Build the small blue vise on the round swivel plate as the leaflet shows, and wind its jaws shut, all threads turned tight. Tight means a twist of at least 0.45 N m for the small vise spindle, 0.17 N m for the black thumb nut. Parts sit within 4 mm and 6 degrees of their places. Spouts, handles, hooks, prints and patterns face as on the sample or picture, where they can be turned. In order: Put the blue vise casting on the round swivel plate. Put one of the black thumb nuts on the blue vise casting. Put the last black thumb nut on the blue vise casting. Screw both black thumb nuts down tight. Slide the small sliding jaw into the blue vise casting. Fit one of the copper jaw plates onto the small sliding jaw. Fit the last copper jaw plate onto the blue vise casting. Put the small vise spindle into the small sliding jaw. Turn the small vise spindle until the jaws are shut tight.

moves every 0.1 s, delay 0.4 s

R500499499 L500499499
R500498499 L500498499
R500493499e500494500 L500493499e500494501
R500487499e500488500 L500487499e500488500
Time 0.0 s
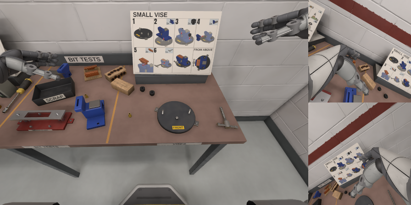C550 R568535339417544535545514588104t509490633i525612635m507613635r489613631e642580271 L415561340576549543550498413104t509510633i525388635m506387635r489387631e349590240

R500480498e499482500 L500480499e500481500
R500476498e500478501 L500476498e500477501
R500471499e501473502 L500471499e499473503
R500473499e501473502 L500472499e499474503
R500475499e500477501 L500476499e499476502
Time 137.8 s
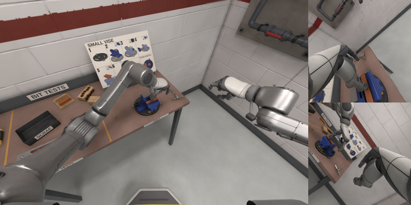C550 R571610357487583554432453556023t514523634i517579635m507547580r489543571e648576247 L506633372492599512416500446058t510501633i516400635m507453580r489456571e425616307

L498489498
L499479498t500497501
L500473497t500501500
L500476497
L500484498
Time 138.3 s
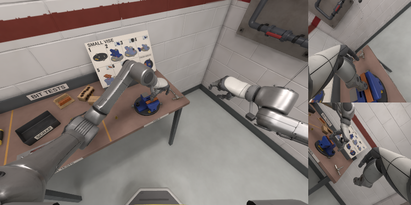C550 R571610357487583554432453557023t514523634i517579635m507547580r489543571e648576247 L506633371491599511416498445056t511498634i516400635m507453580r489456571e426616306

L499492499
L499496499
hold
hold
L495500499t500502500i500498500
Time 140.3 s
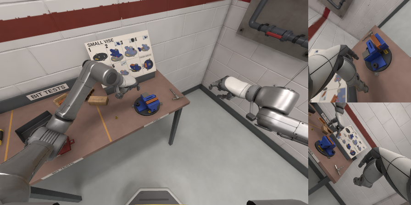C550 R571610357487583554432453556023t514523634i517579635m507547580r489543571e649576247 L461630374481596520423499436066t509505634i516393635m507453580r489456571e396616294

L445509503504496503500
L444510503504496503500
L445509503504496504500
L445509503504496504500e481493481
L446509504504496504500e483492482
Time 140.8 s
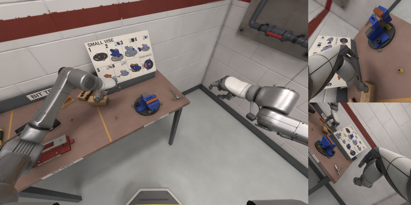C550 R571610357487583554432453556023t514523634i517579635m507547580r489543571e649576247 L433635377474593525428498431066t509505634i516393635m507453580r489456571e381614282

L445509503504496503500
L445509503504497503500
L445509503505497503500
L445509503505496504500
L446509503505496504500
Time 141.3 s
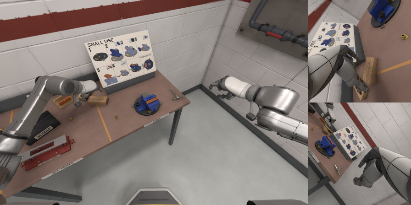C550 R571610357487583554432453556023t514523634i517579635m507547580r489543571e649576247 L402640380467590529433499426066t509505634i516393635m507453580r489456571e370611269

L448509503504496503500
L450508503504497503500
L457507503504497503500
L466506502503498503500
L477503501502498502500
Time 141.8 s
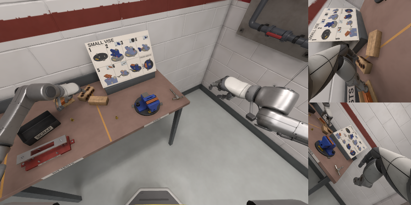C550 R571610357487583554432453556023t514523634i517579635m507547580r489543571e649576247 L373645382460585534438502422066t509505634i516393635m507453580r489456571e365609263

L486501500
L494500499
hold
hold
L501499499501500500500
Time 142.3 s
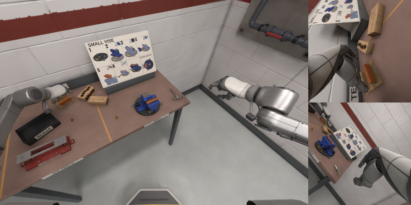C550 R571610357487583554432453556023t514523634i517579635m507547580r489543571e649576247 L355648384456582536441504420066t509505634i516393635m507453580r489456571e365608262

hold
hold
hold
hold
L501499500
L502499500
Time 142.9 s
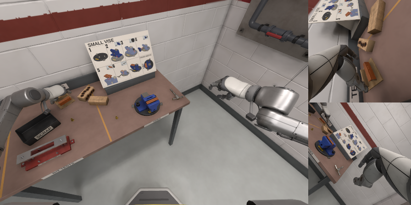C550 R571610357487583554432453557023t514523634i517579635m507547580r489543571e649576247 L354649384456582537441504419066t509505634i516393635m507453580r489456571e365608262

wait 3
L500501499t500498500i500504500
L499504500t501497500i500505500
L498509501499501500500t501497500i500505500
L497513502t501497500i500503500
L497514502t501497500
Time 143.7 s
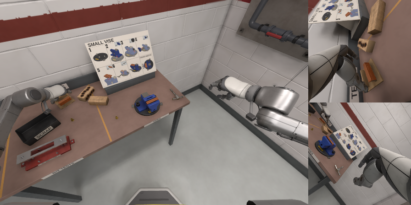C550 R571610357487583554432453556023t514523634i517579635m507547580r489543571e649576247 L354649384456582537441504419066t509505634i516393635m507453580r489456571e365609262

L497512502t500501500
L498508501t500494501i500508501m500500499r500500499
L499505500t500500499i500501500m499500500r500501500
L500501499500500500500t500499500i500502500r500501500
Lt500492500i501508500m500500498r500500498
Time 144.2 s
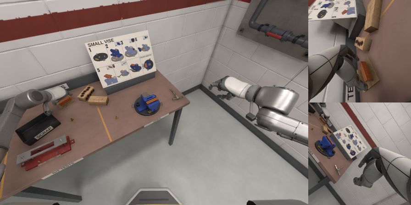C550 R571610357487583554432453557023t514523634i517579635m507547580r489543571e649576247 L353655385456582536440503420057t510500634i516400635m507453580r489456571e367610264

Lt500499500i500497500m501500500r500499500
hold
Lt499504499i499493499
Lt500502499i500498499
Lt500499500
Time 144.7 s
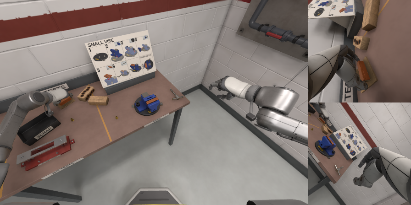C550 R571610357487583554432453557023t514523634i517579635m507547580r489543571e649576247 L352657386456582536440503420049t511495634i517406636m506453579r489457570e368611265

Lt501495500i500504500
Lt501494500i500507500
Lt501495500i500507500
Lt500499500i500506500
Lt500494500i500506500
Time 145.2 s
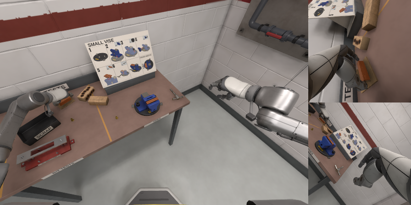C550 R571610357487583554432453557023t514523634i517579635m507547580r489543571e649576247 L352657386456582536440503420054t511496634i516401635m507453580r489456571e368611265

Lt501482500i501517500m500500498r500500498
L500499499t502470497i502528497m500500496r500500497
Lt502467496i503531496r500500497
Lt502467495i503532495m500500497r500500497
Lt502467495m500500497r500500497
Lt502467495m500500497r500500497
Lt502468495m500500497r500500497
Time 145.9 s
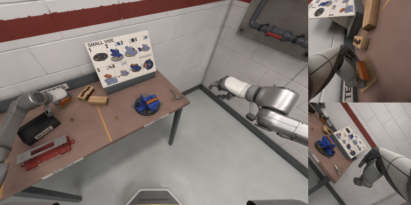C550 R571610357487583554432453556023t514523634i517579635m507547580r489543571e649576247 L352657386456582536440503420045t512491634i516408635m507453576r489456568e368611265

Lt502468495m500500497r500499497
L500497499t502468495m500500497r500499497
L500495499t502468495m500500497r500499497
L500489499t502468495m500499497r500499498
L502484499t502468495
L507479499t502468495r500499499
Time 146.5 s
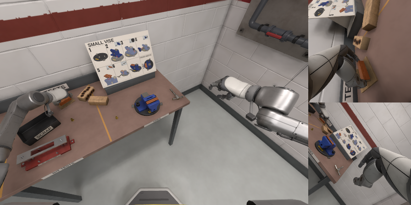C550 R571610357487583554432453557023t514523634i517579635m507547580r489543571e649576247 L352657386456582536440503420045t512491634i517408635m507453572r489456564e368611265

L513476498500501500500t502468495
L522474497500502500500t502468495
L531475496500503500500t502468495
L541478495500503499500t502468495
L547479494500504499500t502468495
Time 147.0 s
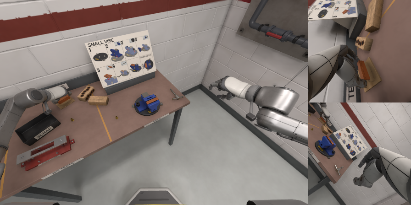C550 R571610357487583554432453557023t514523634i517579635m507547580r489543571e649576247 L354650385456582536440503420045t512491634i517408635m507452568r489454560e365608264

L551481493500504499500t502468495
L553483493500505499500t502468495
L553485494500505500500t502468495
L553485494500505500500t502468495e507504512
L553485494500504499500t502468495e508504514
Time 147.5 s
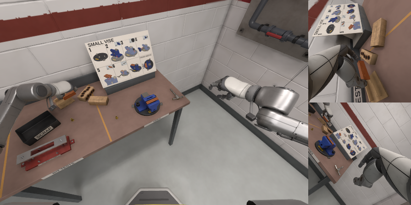C550 R571610357487583554432453557023t514523634i517579635m507547580r489543571e649576247 L373639383459583538436504423045t512491634i517408635m507452568r489454560e364608263

L554486493499504499500t502468495e511505515
L553487493499504499500t502468495e514506517
L554488493500505500500t502468495e516507519
L554489493500505500500t502468495e518508520
L553490493500504499500t502468495e520508521
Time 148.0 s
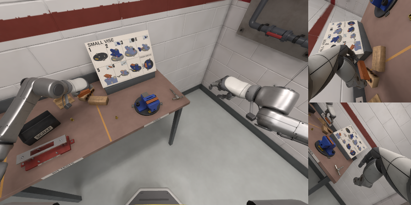C550 R571610357487583554432453557023t514523634i517579635m507547580r489543571e649575247 L400632380462583541430504428045t512491634i517408635m507452568r489454560e368610268

L553491493500504499500t502468495e522507522
L553491493499505499500t502468495
L554491493500505500500t502468495
L554492493500504500500t502468495
L554494493500504500500t502468495e530506524
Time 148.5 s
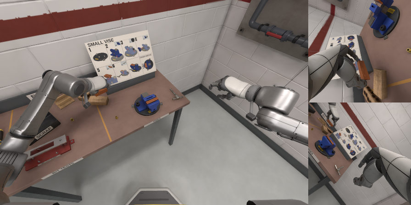C550 R571610357487583554432453557023t514523634i517579635m507547580r489543571e649576247 L428627377465583544425504434045t512491634i517408635m507452568r489454560e378614277

L554494493500505499500t503468495e531504523
L554495493500505499500t503468495e533504522
L553496493500504499500t503468495e535504521
L552499493500504499500t503468495e536504519
L551500493500504499500t503468495e535503516
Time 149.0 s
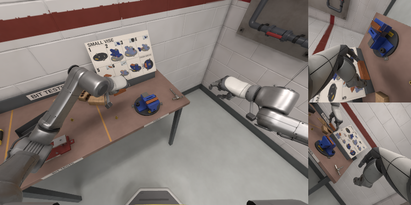C550 R571610357487583554432453557023t514523634i517579635m507547580r489543571e649576247 L453624374468583546421503439045t512491634i517408635m507452568r489454560e389617287

L544503494500504500500t503468495
L535505495500503500500t503468495
L524507496500502499500t503468495
L515507496500502499500t503468495
L507506497t503468495
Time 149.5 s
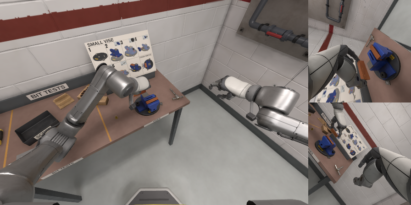C550 R571610357487583554432453557023t514523634i517579635m507547580r489543571e649576246 L483624371473584548416504445045t512491634i517408635m507452568r489454560e410619298

L502503498t503468495
L499501499t503468495
Lt503468495
Lt503468495
Lt503468495
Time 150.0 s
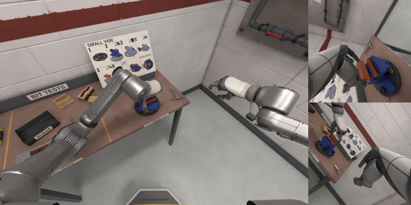C550 R571610357487583554432453557023t514523634i517579635m507547580r489543571e649576247 L493628370474584548415503448045t512491634i517408635m507452568r489454560e415621298

Lt503468495
Lt503468495
Lt503468495
L498498499t503468495
Lt503468495
Lt503468495
Lt503468495
Lt503468495
L499499498t503468495
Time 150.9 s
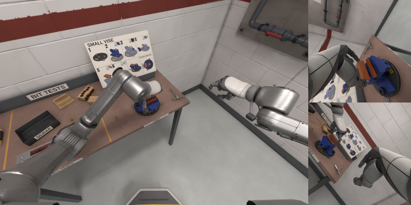C550 R571610357487583554432453557023t514523634i517579635m507547580r489543571e649576247 L492628370474584548415504448045t512491634i517408635m507452568r489454560e415621297

L499500498t503468495
L499502498t503468495
L500504498501499499500t503468495
L500504499t503468495
L499504499t503468495
L499505499t503468495
L499505498t503468495
L499504498t503468495
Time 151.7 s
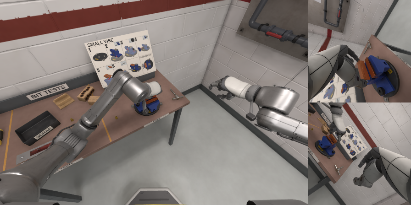C550 R571610357487583554432453557023t514523634i517579635m507547580r489543571e649576247 L493630370475584549415505447045t512491634i517408635m507452568r489454560e415623296

L499504499t504468495
L499505499t504468495
L499505499t504468495
L499504499t504468495
L499505500t504468495
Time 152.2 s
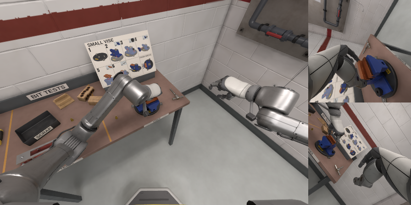C550 R571610357487583554432453557023t514523634i517579635m507547580r489543571e649576247 L493633370474584549415505447045t512491634i517408635m507452568r489454560e414624294

L499505499t503468495
L499505499t503468495e498499501
Lt503468495e498498502
L498499499t503468495
Lt503468495
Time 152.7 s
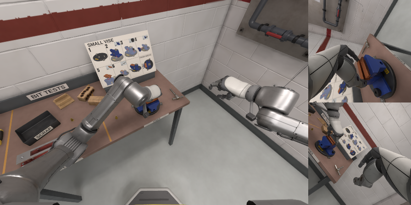C550 R571610357487583554432453556023t514523634i517579635m507547580r489543571e649576247 L493635370474583549415505447045t512491634i517408635m507452568r489454560e414625293

L499499499t503468495
Lt503468495
Lt503468495
Lt503468495
L499499499t502484499i501516499
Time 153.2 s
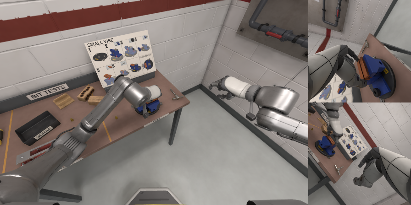C550 R571610357487583554432453557023t514523634i517579635m507547580r489543571e648576247 L492636370474583549415505447045t512491634i517408635m507452568r489454560e414624294

L499498499t500499500i500500501
Lt500501500i500499500
L499498499
L499498499t500501500i500500499
L499497499
L499496499t499504500i500496500m500500501r500500501
L499495499t499505500i499494501m500501506r500502505
L500494500499500500500r500501506
L502492501497500499500i500499500m500500507r500501506
L505491504494500496500m499500506r500501506
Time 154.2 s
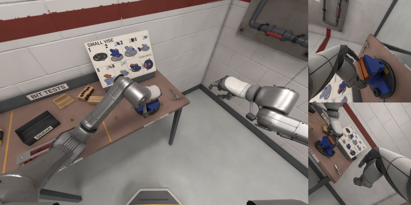C550 R571610357487583554432453557023t514523634i517579635m507547580r489543571e649576247 L492635370474584549415505447049t511493634i517405635m507452568r489454560e414624294

L507493508490500494500m499500505
L509495510486500493500m500500504r500501503
L511496511484500492500m500500502
L512496511485500491500
L511497511486500492500
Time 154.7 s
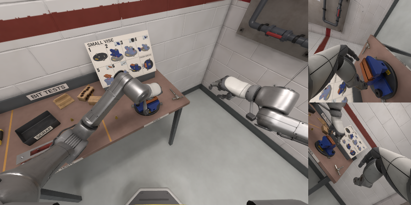C550 R571610357487583554432453557023t514523634i517579635m507547580r489543571e649576247 L494632371477587543415504447056t511498634i517400635m507453577r489456569e417622298

L509497509488500493500
L506498505491500495500
L502500502495500497500
L500503500
L500505499
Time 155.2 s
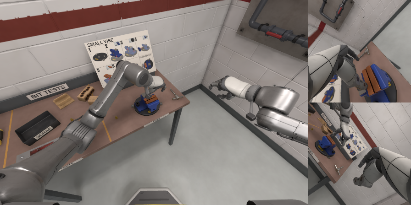C550 R571610357487583554432453557023t514523634i517579635m507547580r489543571e648576247 L501631376490598519416501446056t511498634i517400635m506453580r489457571e426617305

L499508499
L499508499
L498510499
L498512499t500499500
hold
